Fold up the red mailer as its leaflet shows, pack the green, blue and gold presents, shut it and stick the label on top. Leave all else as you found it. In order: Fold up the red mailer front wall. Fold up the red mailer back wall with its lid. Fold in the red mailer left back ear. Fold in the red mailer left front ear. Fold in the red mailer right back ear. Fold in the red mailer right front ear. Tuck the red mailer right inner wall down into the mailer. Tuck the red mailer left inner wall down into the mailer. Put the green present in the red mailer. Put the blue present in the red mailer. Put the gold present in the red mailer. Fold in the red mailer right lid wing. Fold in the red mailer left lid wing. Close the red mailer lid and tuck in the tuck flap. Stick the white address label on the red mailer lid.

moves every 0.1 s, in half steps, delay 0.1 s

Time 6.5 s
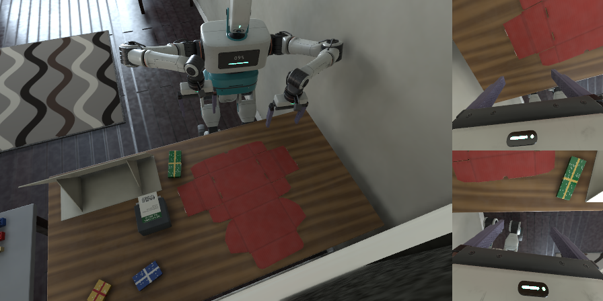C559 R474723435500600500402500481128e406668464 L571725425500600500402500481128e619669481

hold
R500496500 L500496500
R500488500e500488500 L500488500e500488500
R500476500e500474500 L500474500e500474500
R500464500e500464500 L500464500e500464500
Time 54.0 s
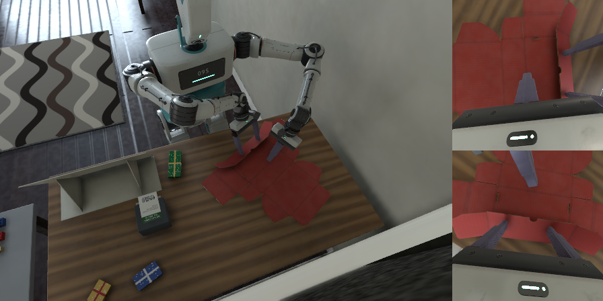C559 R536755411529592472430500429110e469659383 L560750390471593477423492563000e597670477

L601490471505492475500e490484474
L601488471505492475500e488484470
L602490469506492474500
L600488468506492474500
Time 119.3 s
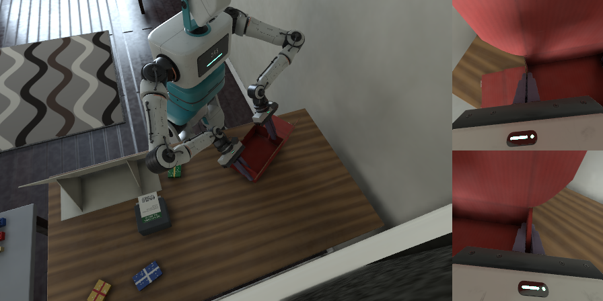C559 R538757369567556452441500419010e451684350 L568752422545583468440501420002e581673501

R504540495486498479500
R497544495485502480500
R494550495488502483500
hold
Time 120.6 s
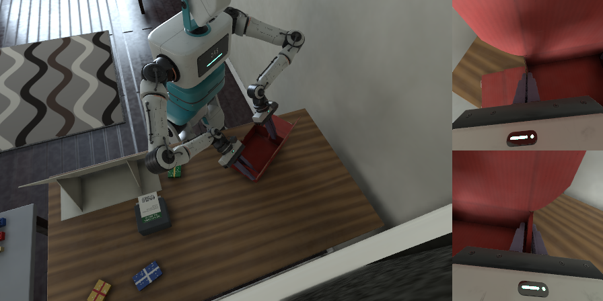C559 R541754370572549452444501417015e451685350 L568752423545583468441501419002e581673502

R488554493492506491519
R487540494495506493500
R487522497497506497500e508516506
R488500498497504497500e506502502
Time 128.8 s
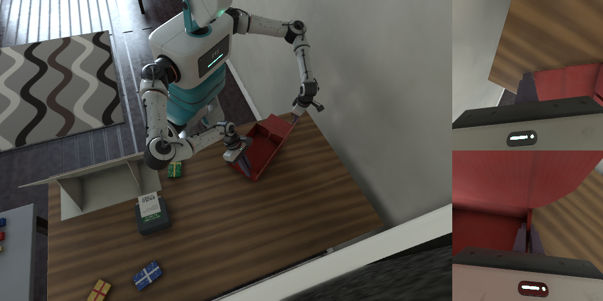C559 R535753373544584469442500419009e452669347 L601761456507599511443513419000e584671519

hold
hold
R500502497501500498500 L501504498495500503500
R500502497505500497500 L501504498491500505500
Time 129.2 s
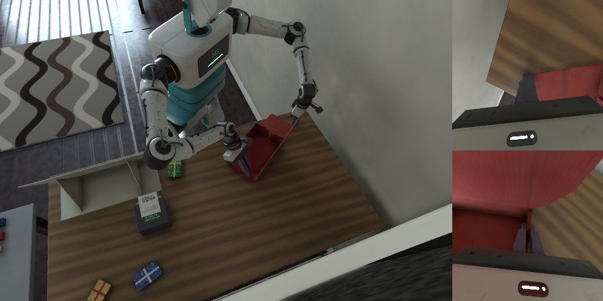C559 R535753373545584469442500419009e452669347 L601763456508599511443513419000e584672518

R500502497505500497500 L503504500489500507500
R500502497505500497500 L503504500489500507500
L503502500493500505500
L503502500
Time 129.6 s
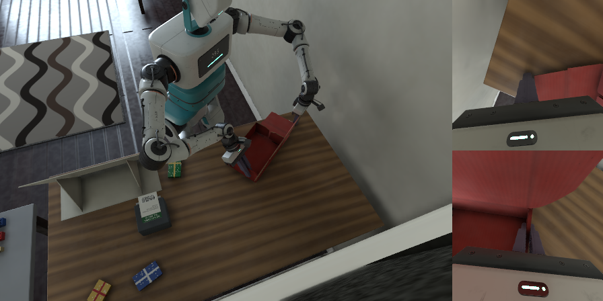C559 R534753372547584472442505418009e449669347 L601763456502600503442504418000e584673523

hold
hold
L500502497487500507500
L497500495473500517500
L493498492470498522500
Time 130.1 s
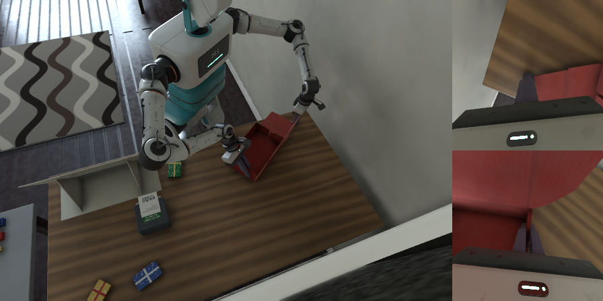C559 R534753372547584472442505418009e449669347 L601763455500600499442499418000e584674526

L492498491470500522500
L492498488470500522500
L495496491472500519500
L495484491478498511500
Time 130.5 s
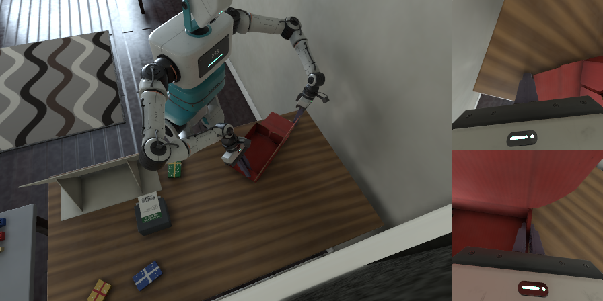C559 R534753372547584472442505419009e449669347 L600762454484596476445471422000e582677537

L495472491485498506500
R502502501500500500500 L492460488486498501500
R503502503499500502500 L489458486484496500500
R503502503499500502500 L485454480482494501500e494484533
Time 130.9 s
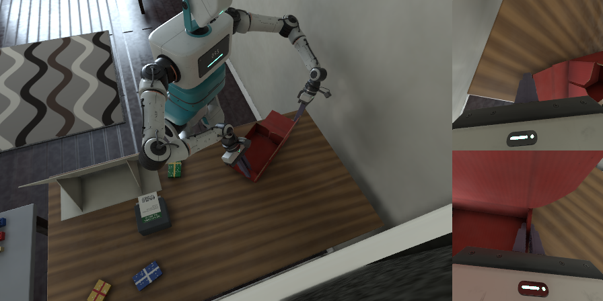C559 R534753372546584471442504419009e449669347 L599757452480591463448458426000e580678543

R503502503499500502500 L482452478480492499500
R503502503499500502500 L479448475480492496500
R503502503499500502500 L477448471481492495500
R503500503499500502500 L474448466483490492500
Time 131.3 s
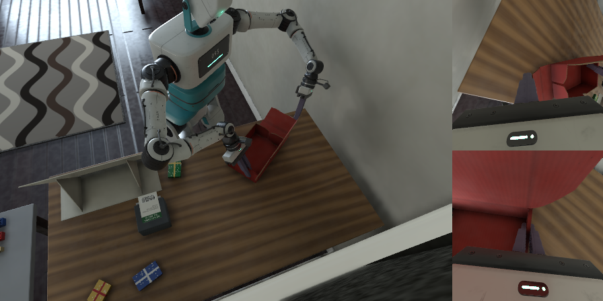C559 R534753372545584469442501418009e451669347 L595746448484584449451448430000e578675551

L469448459489488488500
L467454455495488483500
L462460451500490477500
L460466447503490474500
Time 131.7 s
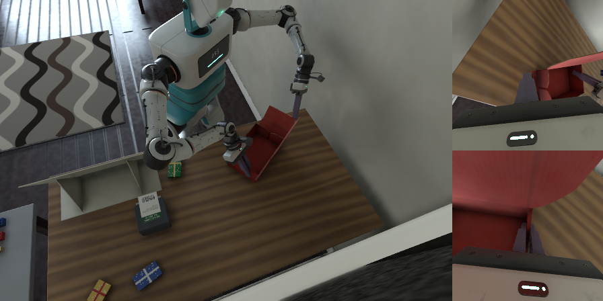C559 R535753372544584468442500418009e452669347 L589735439497581441451448430000e578672552

L457474445503490474500
L457484442500490474500e519496423
L458494443498490477540e514504419
L472518462494490479540e507520444
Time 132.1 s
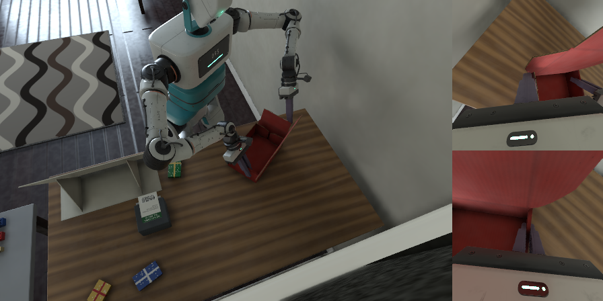C559 R535753372544584468442500418009e452669347 L580729427518581444447459425000e583670539

L485538483489490481540
L497528495492494488540
L501510498497498495540
L498500499498500499533
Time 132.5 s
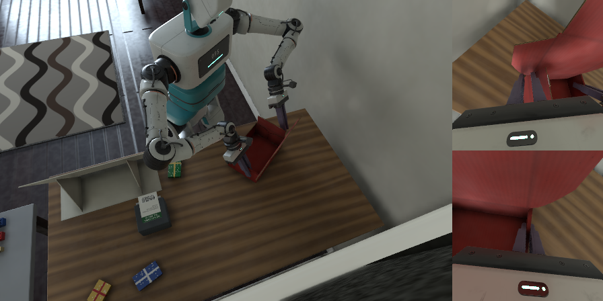C559 R535753372544584468442500418009e452669347 L576734422532574441447463424029e583676530

hold
hold
hold
L483518476493498492500
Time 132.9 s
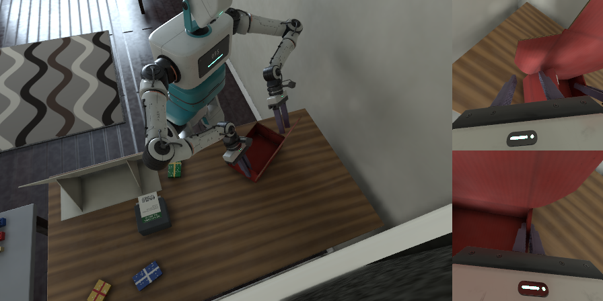C559 R535753372545584469442501418009e451669347 L576734422533574441447463424061e583676530

L468538456490496484496
L469544459492496481500
L480544476499494476491
L493542492510496475500
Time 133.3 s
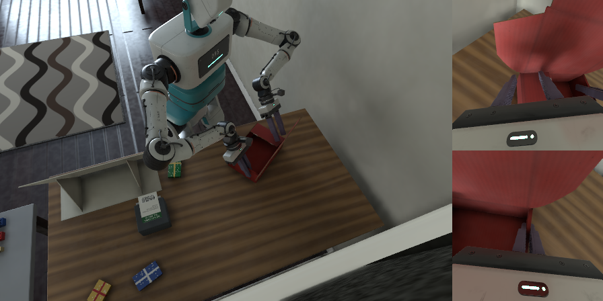C559 R535753372544584468442500418009e452669347 L572741415544566439445466424053e582685521

L497542500519498474489e487514440
L505542507524500473500
L504544511524500476483
L509542515520500485500
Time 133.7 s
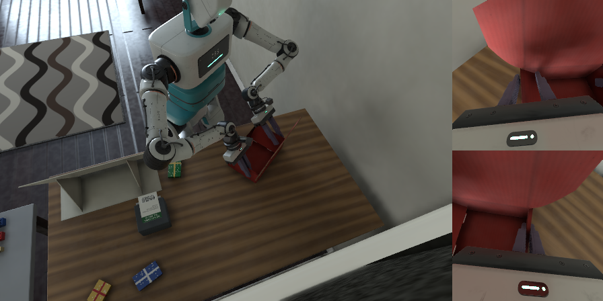C559 R534753372544584468442499419009e452669347 L572748416560562450443489419034e579690508

L502538510511502496500
L506538512508502499500
L507534513507500498490
L508522512506500499480
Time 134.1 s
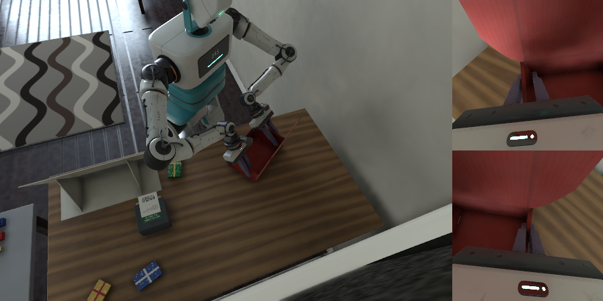C559 R535753372544584468442500418009e452669347 L573753417563562453442498419025e577692504

hold
hold
hold
hold
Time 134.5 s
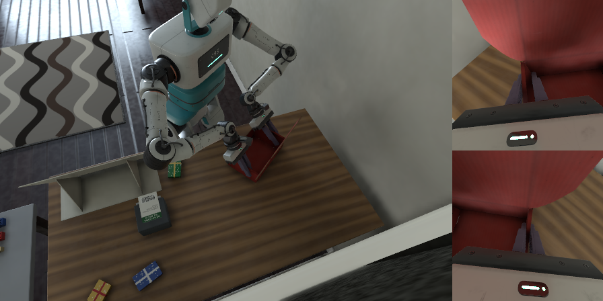C559 R535753372544584468442500419009e452669347 L573753418563561452442497419022e577693505

hold
hold
hold
L503522505513498497510
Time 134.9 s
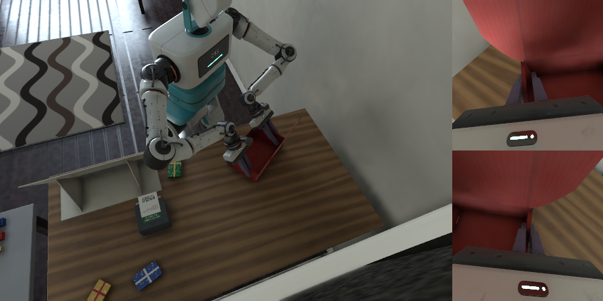C559 R535753372544584468442500419009e452670347 L573753418563561452442497419021e577693505

L500524503515498497500
L500524500517500495500
L498524499517500495490
L500524500517500495490
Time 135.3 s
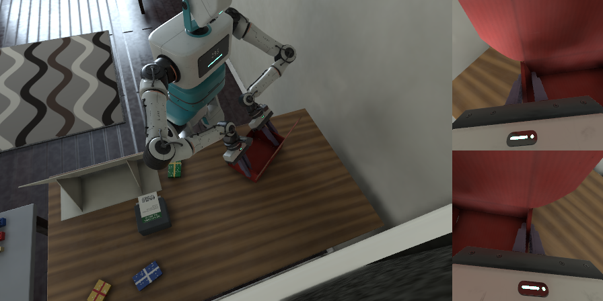C559 R535753372544584468442500418009e452669347 L572755417564562455441501419030e576693503

L506506499508498496475
hold
L503506503507498498500
L503506503502498501500e501494498
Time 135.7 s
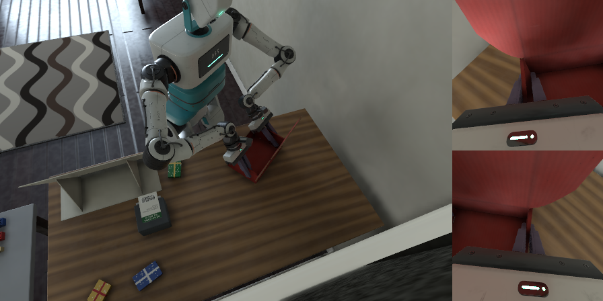C559 R535753371544584468442499419009e452669347 L573756417564562455441503419016e576694502

L502504501494498508500
L500500503488498511500
L500498503487500513500
R502504504 L499498502494502508496
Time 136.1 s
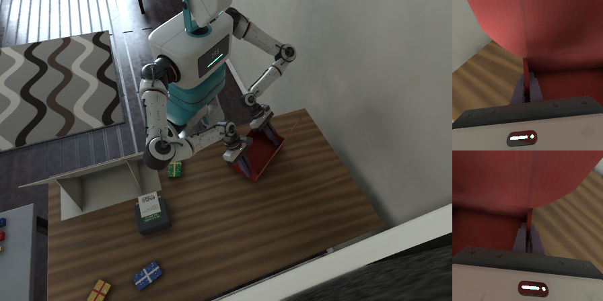C559 R535753372544584468442500419009e452669347 L573756418563562453443495418010e577693506

L498498499502502501500
L498498499504504498500
L500498500507504498500
L500498500504502498504
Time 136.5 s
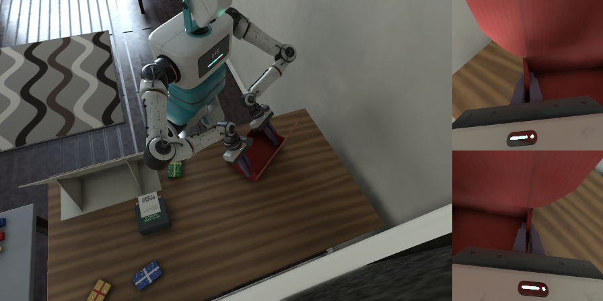C559 R535753372544584468442500419009e452669347 L573756419563563454442499418009e576693505

hold
hold
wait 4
L500502500497500497508
L500504500495500493500
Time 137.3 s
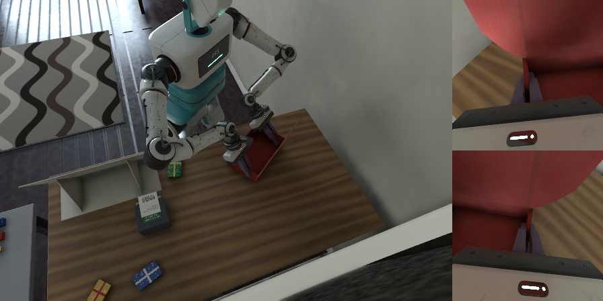C559 R535753372544584468442500419009e452669347 L573756419564562455442500419009e576693505

L500504500493500489500
L500508500492500488500e495510493
L499514502493500492500
L497522503495500493500
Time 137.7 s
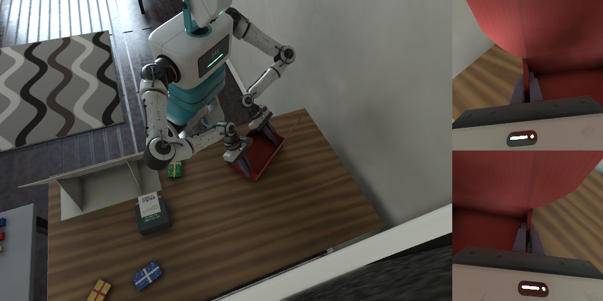C559 R535753372544584468442500418009e452669347 L574756418567557452442500418009e576694504

L497528503497500495500
L497534503495500493500
L497538503495500491500
L497542503493500489500
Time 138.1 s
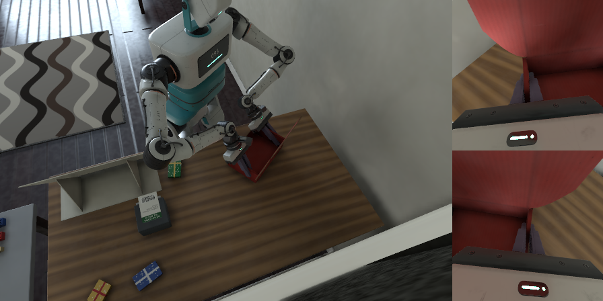C559 R534753372544584468442500419009e452669347 L574756418568556452442500418010e575695504

L500542503490500487500
L502540501487500481500
L503538500485500477500
L504540501482500475500
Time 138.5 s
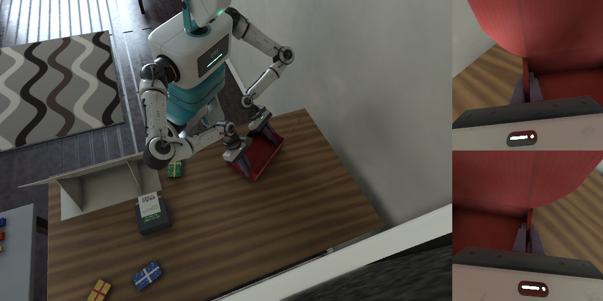C559 R534753372544584468441499419009e452669347 L574756418568555451442500419010e575696504

hold
hold
hold
R510502500503496500527 L502550507490498484524
hold
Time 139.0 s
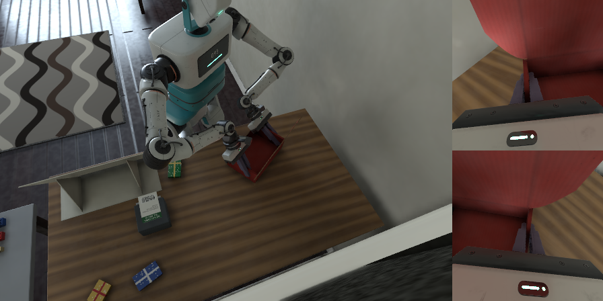C559 R534753372544584467441499419009e452670347 L574755417569551449441499419010e575697505

hold
hold
L502552510490496484500
R501502496
R501502496500500500500 L506546512493494484500
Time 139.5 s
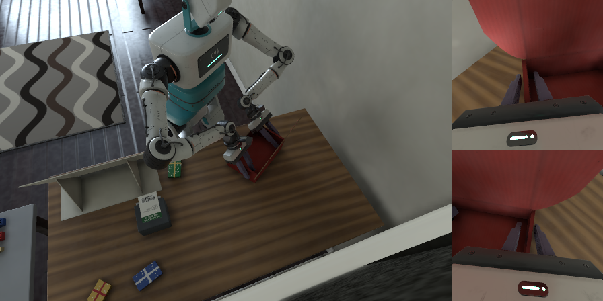C559 R535753373544584469442500418036e452669347 L574755417568551447440498420034e575696505

L504524514499492489500e489516486
R501496498 L500494516505492497500e499496489
R497464500502492507500 L495458516508500499503e512474502
R490432502503482513500 L487432516513510506500e522448510
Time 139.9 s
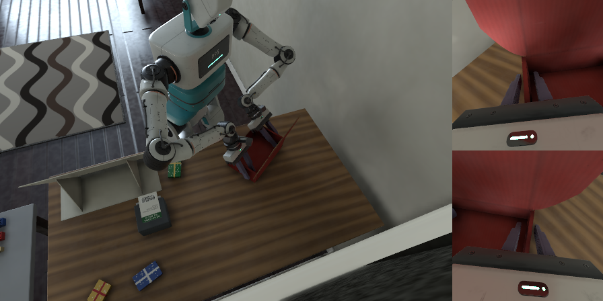C559 R535753372544584469442500418036e452669347 L573756418566557451441500419034e576695504

R477426510503474518500 L481434521525516517500
R465432515505470522500 L477442522532520524500
R454440522508470522500 L473448527536522529503
R451448525506472521500 L469452532537520530500
